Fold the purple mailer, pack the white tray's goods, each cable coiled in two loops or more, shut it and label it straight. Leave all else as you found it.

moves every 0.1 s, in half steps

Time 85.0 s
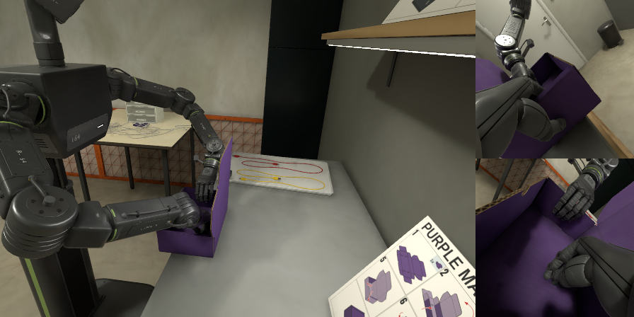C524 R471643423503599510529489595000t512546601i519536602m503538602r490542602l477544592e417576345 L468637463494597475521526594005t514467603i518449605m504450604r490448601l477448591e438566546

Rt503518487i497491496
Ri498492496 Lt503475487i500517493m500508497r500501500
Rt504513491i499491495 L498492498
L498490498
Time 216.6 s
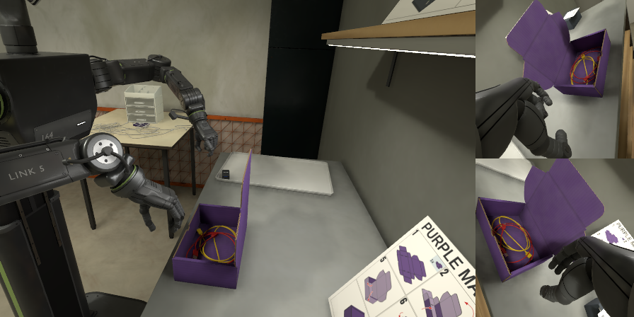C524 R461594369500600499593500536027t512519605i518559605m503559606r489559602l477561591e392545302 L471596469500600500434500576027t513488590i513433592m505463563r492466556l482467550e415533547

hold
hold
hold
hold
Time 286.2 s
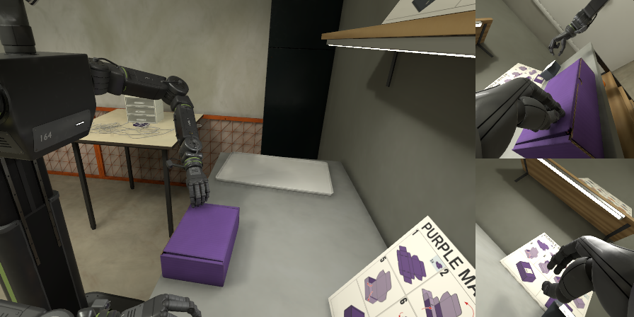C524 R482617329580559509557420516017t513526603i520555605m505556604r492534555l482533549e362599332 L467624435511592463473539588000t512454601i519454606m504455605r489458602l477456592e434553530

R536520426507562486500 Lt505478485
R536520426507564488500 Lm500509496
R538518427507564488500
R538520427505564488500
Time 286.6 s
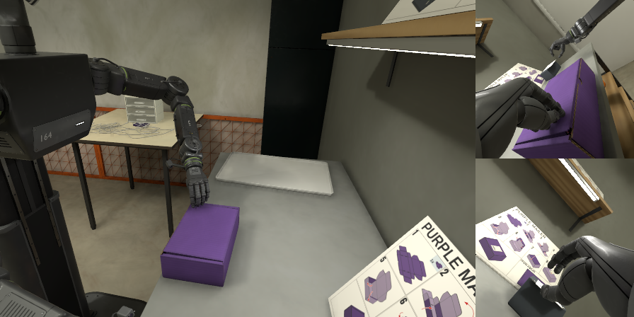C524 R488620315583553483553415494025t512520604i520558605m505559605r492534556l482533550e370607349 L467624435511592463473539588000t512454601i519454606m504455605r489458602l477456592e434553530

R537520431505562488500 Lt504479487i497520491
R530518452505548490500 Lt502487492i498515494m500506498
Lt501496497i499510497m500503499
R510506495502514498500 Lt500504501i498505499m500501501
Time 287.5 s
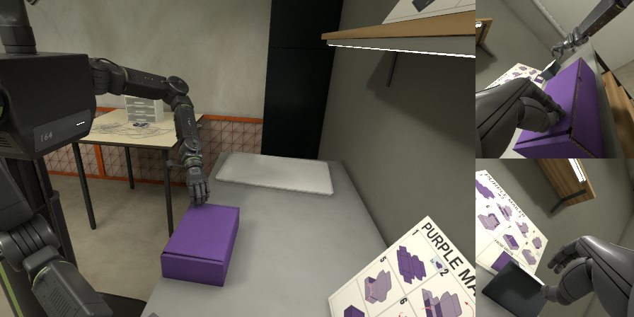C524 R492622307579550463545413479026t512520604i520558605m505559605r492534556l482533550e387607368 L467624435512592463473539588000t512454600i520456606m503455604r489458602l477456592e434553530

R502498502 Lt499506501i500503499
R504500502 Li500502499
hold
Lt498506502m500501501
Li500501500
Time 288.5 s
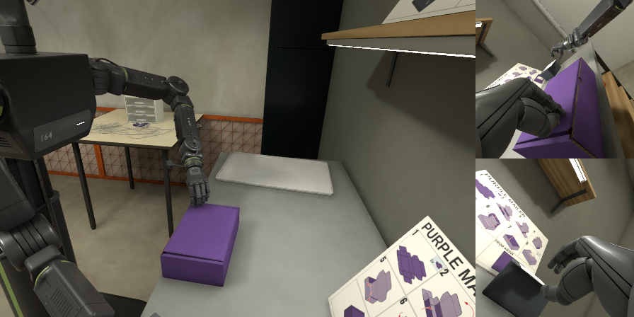C524 R493623307579550463545413479026t512520604i520558605m505559605r492534556l482533550e388607368 L467624435512592463473539588000t512457598i520456606m503456604r489458602l477456592e434553530

R556530472
R566526471
R558514474
R537506485
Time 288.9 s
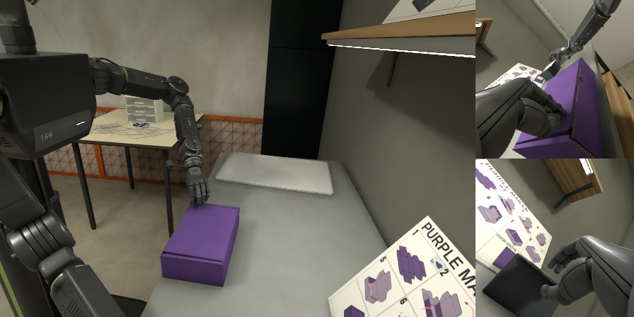C524 R503627302579549463545413479026t512520604i520558605m505559605r492534556l482533550e400601363 L467624435511592463473539588000t512458599i521456606m503455604r489458602l477456592e434553530

R519500493
hold
Rt501504500i500496500m500496500 Li499501500
Ri500495500m500495500
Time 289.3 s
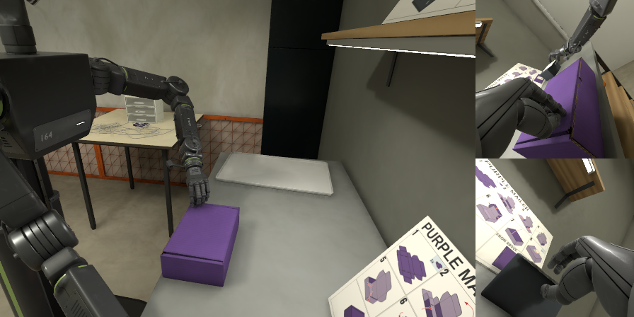C524 R504627302579550463545413479022t512522604i520556605m505557605r492534556l482533550e403599361 L467624435511592463473539588000t512459599i521455606m503455604r489458602l477456592e434553530

R500500500t500504500i500495500m500495500 Li499502499
Rt500503500i500495500m500495500 L496518500t499501501m501502500
Rt500503500i500495500m500495500 Lt500492498i498508497m501504499
Rt500503500i500495500m500495500 Lt501481491i497515494m501508497
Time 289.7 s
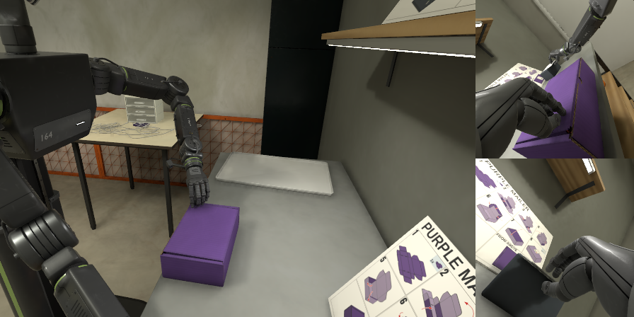C524 R504627302579550463545413479012t513526604i520550606m505550605r492534556l482533550e403599361 L467624435511592463473539588000t511458600i522454606m503455605r489458602l477456592e434553531

Rt500503500i500494500m500495500 Lt502476486i496519492m501509496
Rt500503500i500494500m500495500 Lt500486492i494513495m501507497
Rt500503501i500499500m500495500 Lt498503501i495507498m500503499
Rt500503500i500500499m500500499 Lt497512505i499503499m500501500
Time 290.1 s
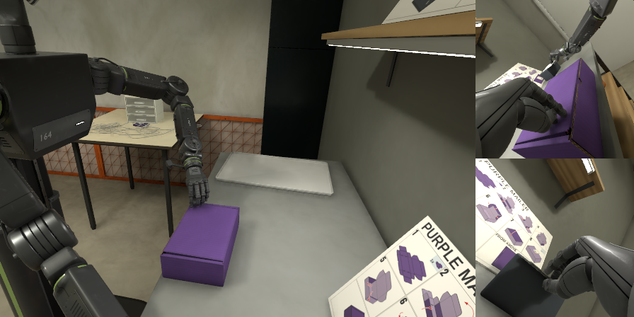C524 R504627302579550463545413479005t513529605i520547606m505546606r492534556l482533550e403599361 L466624435511592463473539588000t512449596i521457606m503456604r489458602l477456592e434553530

Rt500504500m500501499 Lt496512506i497502500m500500501
Rt500505500
Rt500505500 Lt497510505i499502498
Rt500505500
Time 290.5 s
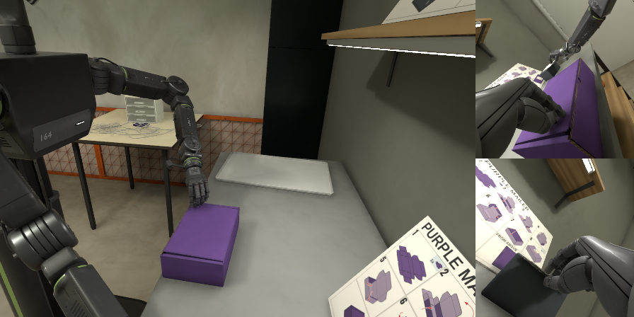C524 R504627302579550463545413479002t513534605i520548605m505548605r492534556l482533550e403599361 L466624435511592463474539588000t512452597i520457606m503456604r489458602l477456592e434553530

Rt500504498i499497499m500498499 Lt496510505i500501498m500500501
Rt501507497i499495498m500495498r500500498l501500498
Rt501510495i498493497m500494497 Li500501498
Ri499494498r500500497 Li500502498
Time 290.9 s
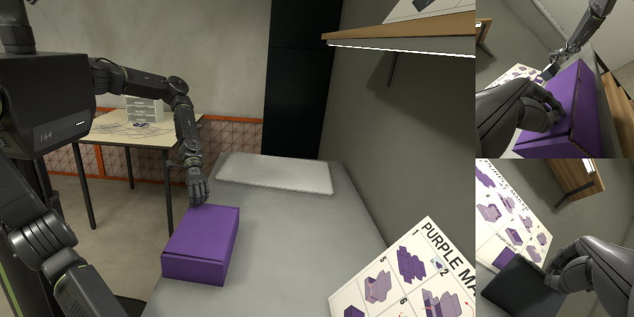C524 R504627302579550463545413479000t513535604i520546605m506547605r492534554l482533549e403599361 L466624435511592463473539588000t512452598i521455605m503457604r489458602l477456592e434553530

Rl501500498 Li500502499
Rr500500498
Rt500509497r500500498l500500498
Rr500500498l500500498 Lt495510504
hold
Rr500500498l500500498
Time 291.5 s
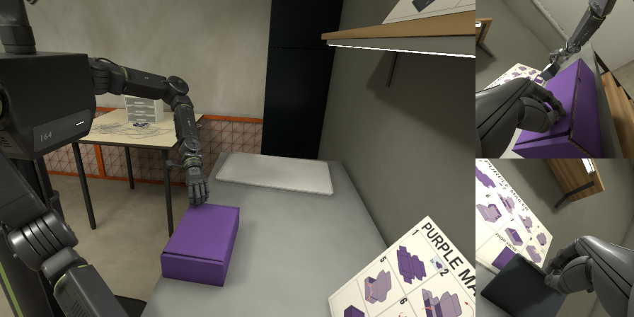C524 R504627302579550463545413479000t513535604i520546605m506547605r492533551l482533546e403599361 L466624435511592463473539588000t512452598i521456604m503457604r489458602l477456592e434553530

hold
Re507498509
Rm499494497r500501498l500501499e515494515
Re521490520
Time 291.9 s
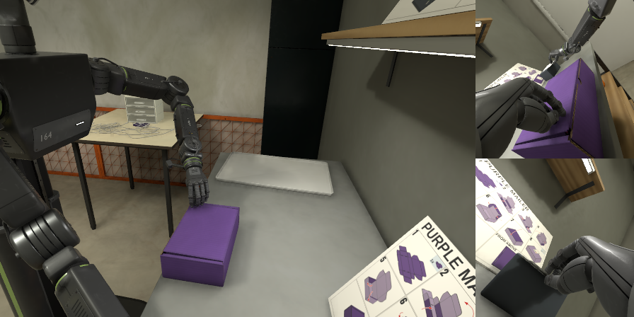C524 R504627302579550463545413479000t513535604i520546605m506547605r492534549l482533544e404599362 L466624435511592463473539588000t512453599i521456604m503457604r489458602l477456592e434553530

R500486500
R502462500
R502436500
R502416500m500495498r499501499l500501499
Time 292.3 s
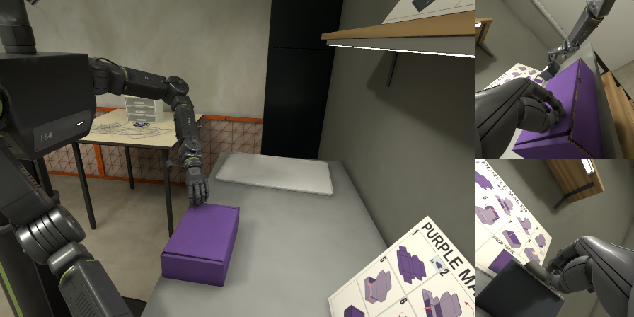C524 R505622301579550464545413479000t513536604i520546605m505546604r492534548l482534543e405599365 L466624435511592463473539588000t512453599i521456604m503457604r489458602l477456592e434553530

R498398500
R498380500e426526424
R490396529498498498500e405524405
R478436577500494496500e401526430
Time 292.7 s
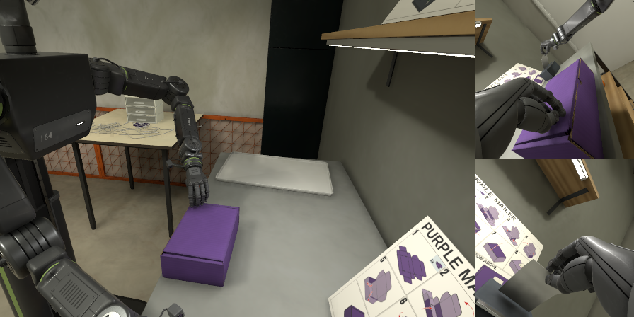C524 R504605301578550462546413479000t513536604i520545605m506545604r491535547l482535543e394603357 L466624435511592463473539588000t512453599i521456604m503457604r489458602l477456592e434553530

R469474618500490494500e411526481
R463492638500488494500e426528524
R461496641498488494500e433528541
R459498639498488494500e435522535
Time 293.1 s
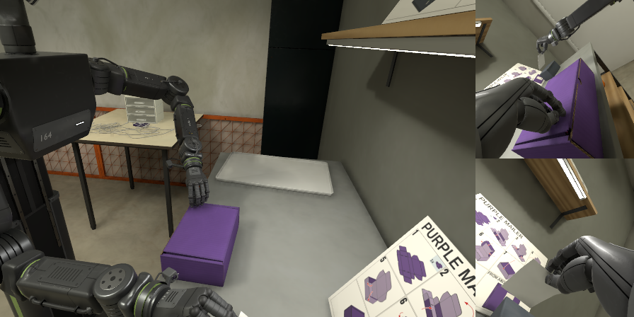C524 R499602320581548466545412482000t513536604i520545605m506545604r491535547l482535543e381607356 L466624435511592463473539588000t512453599i521456604m503457604r489458602l477456592e434553530

R460498637498488494500e439516517
R461498637498488494500e442508498
R461500637498486494500e448504492
R461502637498486494500e457502491
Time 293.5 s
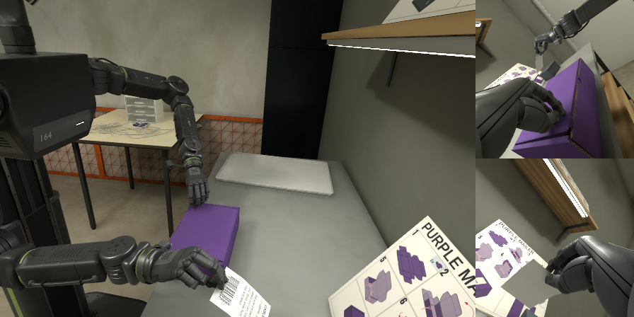C524 R493602342584545471543411485000t513536604i520545605m506545604r491535547l482535543e371609357 L466624435511592463473539588000t512453599i521456604m503457604r489458602l477456592e434553530

R460502637498488496500e463504507
R460500637498488496500e471504508
R461500637498488496500e477504514
R462500635498488494500e483504519
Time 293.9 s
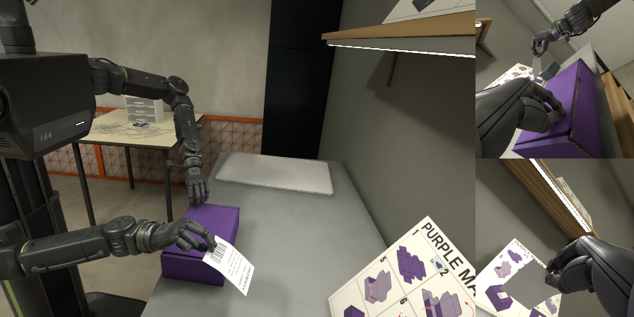C524 R486602364587543476541410488000t513536604i520545605m506545604r491535547l482535543e366610358 L466624435511592463473539588000t512453599i521456604m503457604r489458602l477456592e434553530

R462502635498488494500e491502513
R461502637498488494500e499502516
R461500637498488496500e509502511
R462502635498488496500e508504523
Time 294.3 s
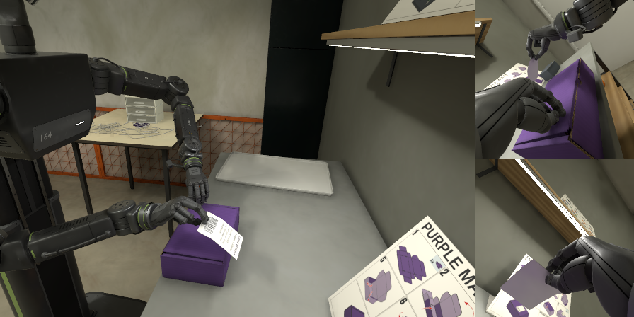C524 R480602386590540481539408491000t513536604i520545605m506545604r491535547l482535543e365610361 L466624435511592463473539588000t512453599i521456604m503457604r489458602l477456592e434553530

R464504632498488496500e507506535
R464508626498488496500e503506544
R468520600e499504536
R471542562
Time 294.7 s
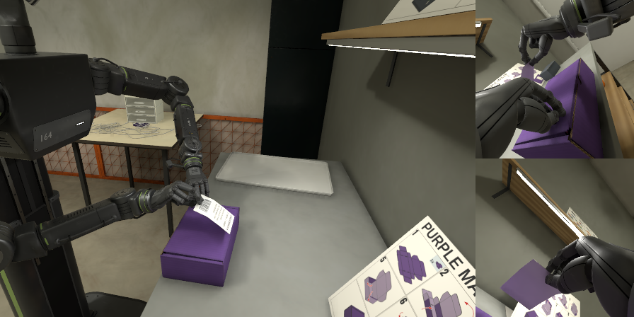C524 R474603406592538486537407494000t513536604i520545605m506545604r491535547l482535543e366611367 L466624435511592463473539588000t512453599i521455605m503457604r489458602l477456592e434553530

R476556530
R475562512
R473560506t502508497i499495498m499496499r500501500
R471556506
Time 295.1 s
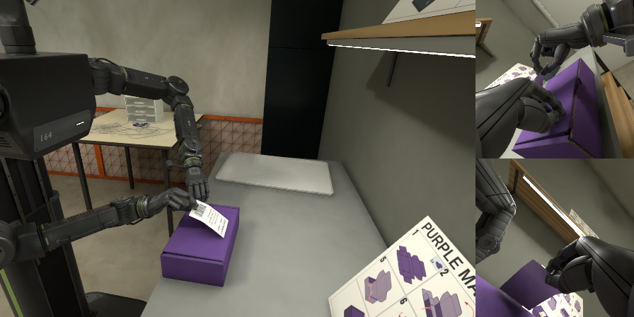C524 R470612410592537487537407495000t513536604i520545605m505545604r491535547l482535543e365611367 L466624435511592463473539588000t512453599i521455605m503457604r489458602l477456592e434553530

R478544504
R486526503
hold
hold
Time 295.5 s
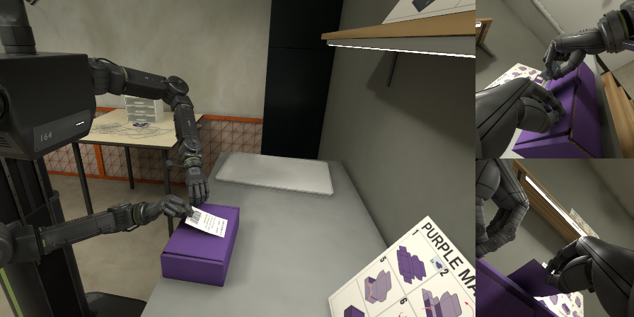C524 R467617411592537487537407495000t513536604i520545605m505545605r491536547l482535543e363611367 L466624435511592463473539588000t512453599i521455605m503457604r489458602l477456592e434553530

hold
hold
hold
hold
R502502500
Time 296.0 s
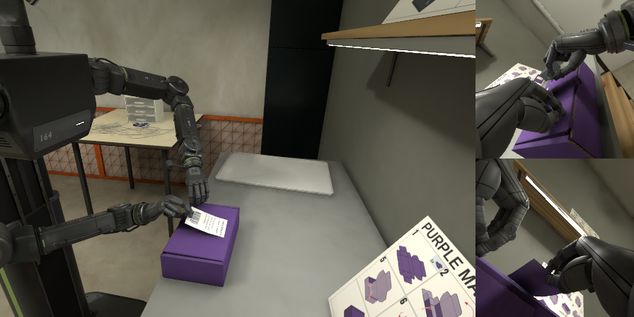C524 R467617411592538487537407495000t513536604i520545605m505545605r491536547l482535543e363611367 L466624435511592463473539588000t512453599i521455605m503457604r489458602l477456592e434553530

hold
hold
hold
hold
R512480495
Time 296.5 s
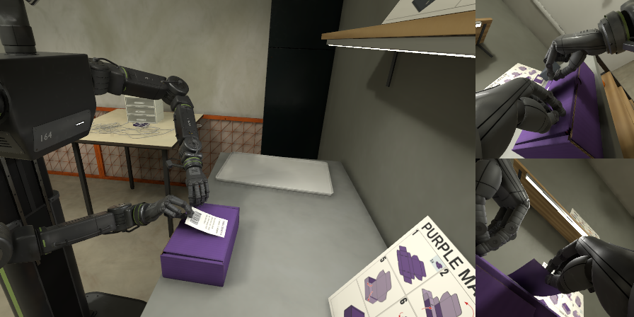C524 R467617411592538487537407495000t513536604i520545605m505545605r491536547l482535543e363611367 L466624435511592463473539588000t512453599i521455605m503457604r489458602l477456592e434553530

R523460490
R527448482500504500500
R522448478500508500500
R512466477500510498500
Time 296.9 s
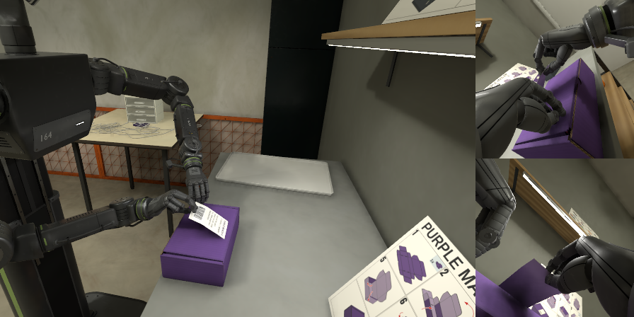C524 R471611408591538485537407494000t513536604i520545605m505545605r491536547l482535543e364611368 L466624435511592463473539588000t512453599i521455605m503457604r489458602l477456592e434553530

R502490480500510498500
R491516485
R483536493500504500500t500507497e495498490 Li500502500
R476546500e493498487
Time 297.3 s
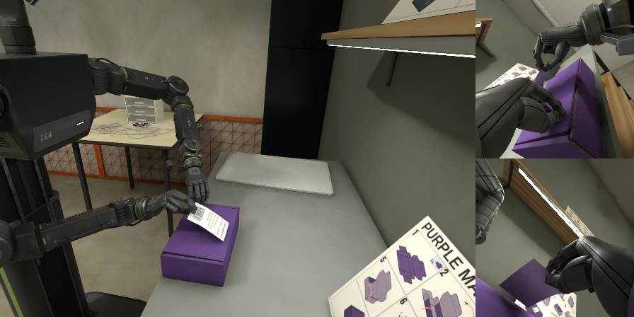C524 R470611406591537482536407493000t513536604i520545605m505545605r491536547l482535543e363611368 L466624435511592463473539588000t512453599i521455605m503457604r489458602l477456592e434553530

R474546502
R480534502
R488520501
hold
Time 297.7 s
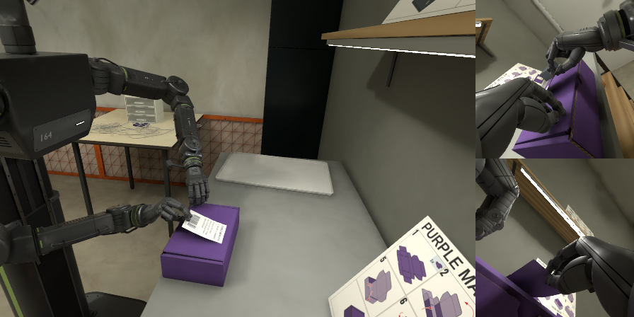C524 R466617406591537481536407492000t513536604i520545604m505545605r491536547l482535543e362611366 L466624435511592463473539588000t512453599i522456605m503457604r489458602l477456592e434553530

hold
hold
hold
R498512500500500506500 L498512500
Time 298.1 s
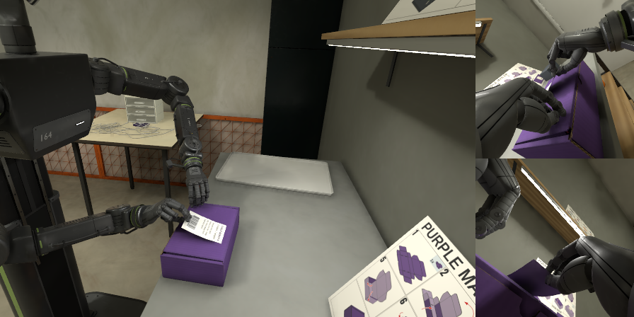C524 R466617406591537481536407492000t513536604i520545604m505545605r491536547l482535543e362611366 L466624435511592463473539588000t512453599i522456605m503457604r489458602l477456592e434553530

R496520500501500510500 L498506500
R496520500501500510500 L498502500
L498492500i499502499
L498472500
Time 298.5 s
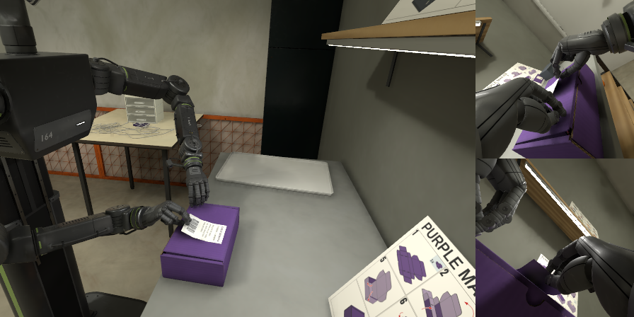C524 R466620406589542482541409492000t513536604i520545604m505545605r491536547l482535543e361611367 L466624435511592464473538589000t512454599i521456605m503457604r489458602l477456592e435552530

L500448498
L517440483500506500500
L539448467500512500500
L564466449500520500500
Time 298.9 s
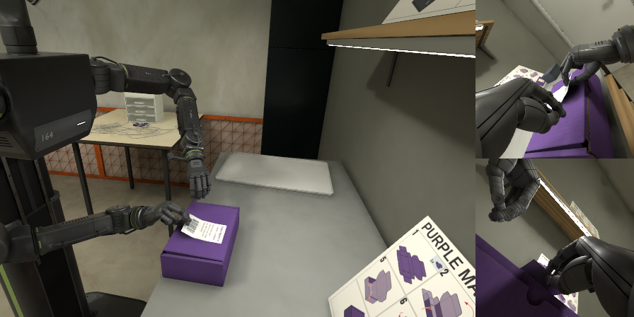C524 R466620406589542482541409492000t513536604i520545604m505545605r491536547l482535543e360611367 L469616433510593463475538589000t512454599i521457604m503458604r489458602l477456592e438545529

L575480441500524500500
L560488452
Rt501508497m500496497
Lt494508503
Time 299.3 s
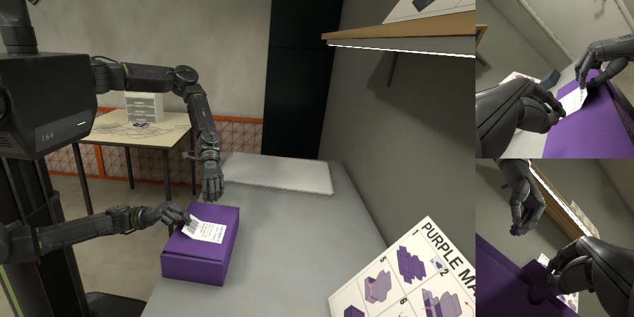C524 R466621406589542482541409492000t513536604i520545604m505545604r491536547l482535543e360611367 L479614426506593463484538591000t512454599i521457604m503458604r489458602l477456592e446541519

L500498496
Li501500500
hold
hold
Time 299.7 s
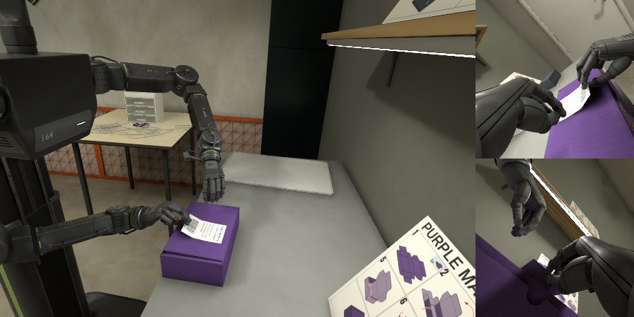C524 R466621406589542482541409492000t513536604i520545604m505545604r491536547l482535543e360611367 L479613425506593463485538591000t512455600i522457604m503458604r489458602l477456592e447541518

Lt494508502
Li499500500
R496500498
L498500498
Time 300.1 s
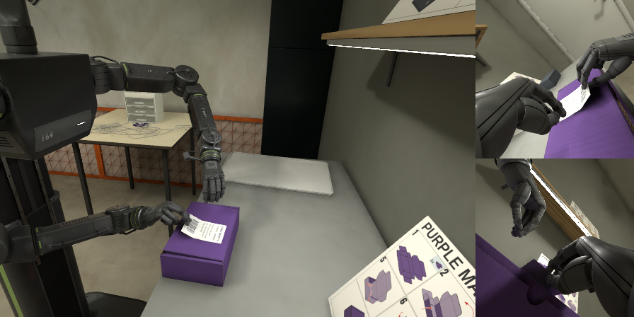C524 R466621406589542482541409492000t513536604i520545604m505545604r491536547l482535543e360611367 L479614425506593462485538591000t512455599i521457604m503458604r489458602l477456592e447541518

R496500498
hold
hold
L503502456502504500500
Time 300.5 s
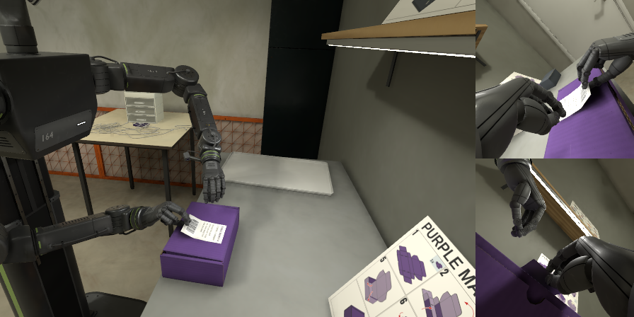C524 R466621406589542482541409492000t513536604i520545604m505545604r491536547l482535543e360611367 L479614425506593462485538591000t512455599i521457604m503458604r489458602l477456592e447541518

L510506415502508500500
L514514391500510500500
L514522393500510498500
L508538424
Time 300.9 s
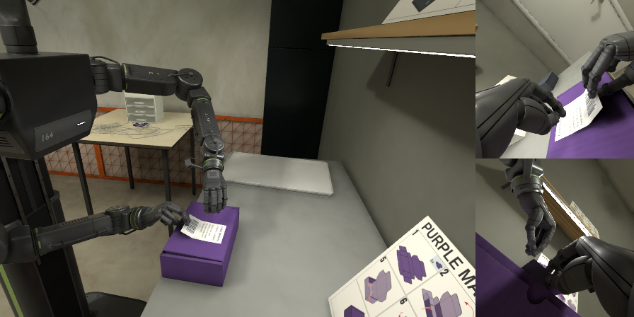C524 R466621406589542482541409492000t513536604i520545604m505545604r491536547l482535543e360611367 L481616411504593463489537592000t512455599i521457604m503458604r489458602l477456592e453543506

Rt501506498i499497499m500497499 L503552458
R498496500t500502500i500499500m500499500 L499556484
R500492500t500499500i500501500m500501500 L498552496
R502490500t500499500i500501500m500501500 L498534498
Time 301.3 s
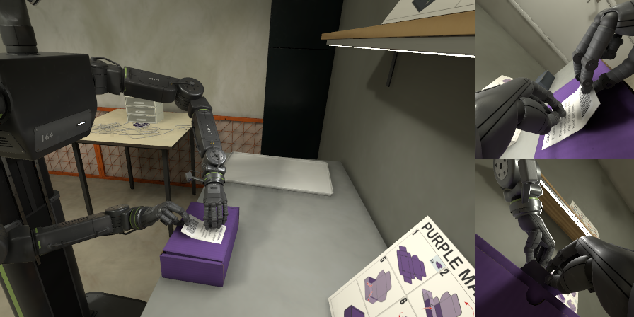C524 R466620406589542482541409492000t513534604i520545605m505545604r491536547l482535543e360611367 L482624406504593462491538592000t512455599i521457604m503458604r489458602l477456592e454551500

R502490498t500499500i500502500m500502500 L498520500
R502490498t500499499i500503500m500503500
R502492498502500504500t500496499i500505500m500505500r500499501l500500501
R502494498504500520500t500495499i500505500m500505500r500498503
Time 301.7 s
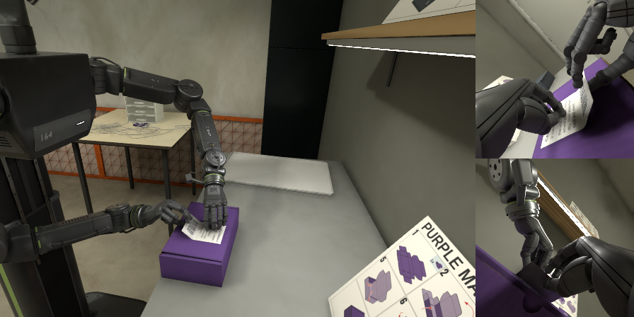C524 R466619406589542482541409492007t513529604i520548605m505549604r491536547l482535543e360611367 L482624406504592462491538592000t512455599i521457604m503458604r489458602l477456592e453552500

R502496498507500537500t500495500m500504501r500499505l500499503e478502520
R502496498508500549500t500496500i500502501l501498505e489502515
R502496498510500557500t500497500r500500502e508502501
R504498498510500559500t499498500i500501500r500500502l500500503e527500494
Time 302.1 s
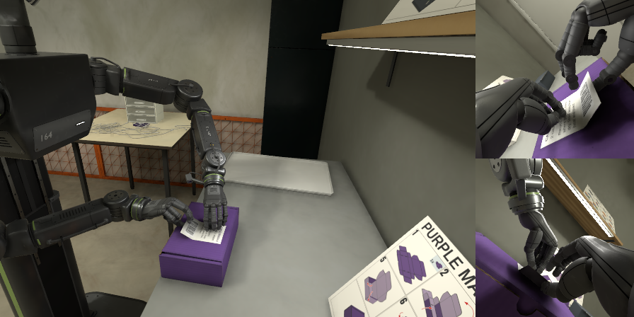C524 R466619406577562483561422488016t514524604i520552605m505552605r491534552l482533547e359611369 L482624406504592462491539592000t512455599i521457604m503458604r489458602l477456592e454552500

R502500500509498561500l500500501
R500502500509498561500r500500502l500500501
R500502502509498561500t498500500r500500502
R496502504508496555500t500502500l500500501
